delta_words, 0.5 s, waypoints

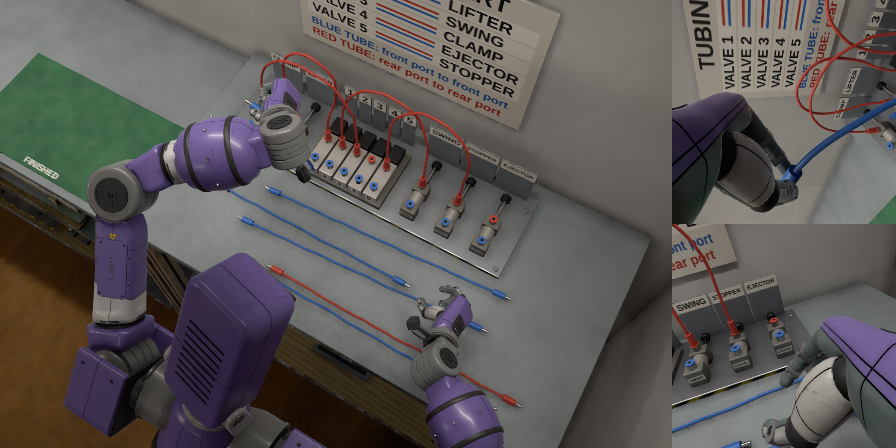R 160 1364 496, -34 70 62, 88 0 48, 22, tips 15 22 124, 15 73 126, 6 43 74, -10 40 66. L -172 1066 758, -66 64 39, -51 0 -86, 1, tips 13 -36 124, 16 -59 126, 7 -45 63, -11 -43 56. Base. Camera 1482, -3 90 44, 100 3 0

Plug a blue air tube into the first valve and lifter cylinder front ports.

R right 0 close 1t500500501i501500500m500500500r500500500 L right 6 up 10 near 8 tipaway 0 close 1t502487496i502514495m500500500r500500500 B500500500
